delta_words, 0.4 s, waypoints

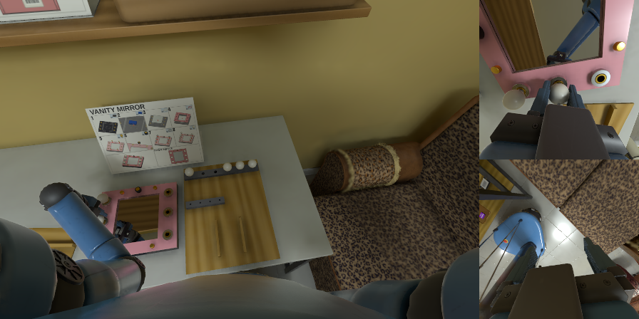R 510 767 -92, 0 100 0, 90 0 -44, 94. L -521 810 255, 0 100 0, -21 0 -98, 36. Base. Camera 884, 0 84 54, 100 0 0

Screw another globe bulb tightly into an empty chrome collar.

R right 0 L right 0 cw 17 open 11 B500500500
